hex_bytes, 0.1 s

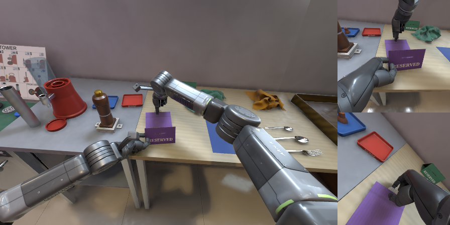R -37 471 561, 2 99 -14, -13 14 98, 4, tips 15 34 124, 15 62 126, 6 44 74, -10 40 66, -21 39 60. L -57 495 338, 64 76 10, 22 -6 -97, 0, tips 33 -77 95, 29 -110 122, 5 -40 64, -10 -37 58, -21 -38 55. Base. Camera 1279, 3 65 76, 100 -5 0

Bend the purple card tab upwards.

8027F781E72A804804F4A8008008008008008008008008008008008008008008008037FF803800800800FFF80080080080D7F2801800800800800800800800800800800800800
